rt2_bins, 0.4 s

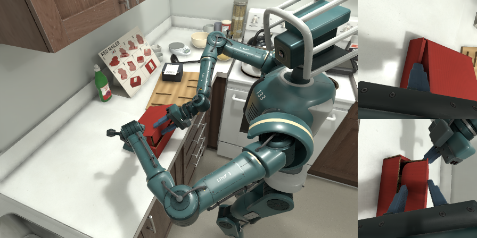R 479 124 123, 72 45 -53, 46 27 85, 45. L 559 204 88, 32 -41 -85, -1 -90 44, 0. Base. Camera 148 690 788, 29 -67 -69, -93 -37 -3

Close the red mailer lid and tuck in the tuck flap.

0 125 128 120 128 126 129 152 128 128 128 128 128 128 255 128 128 128
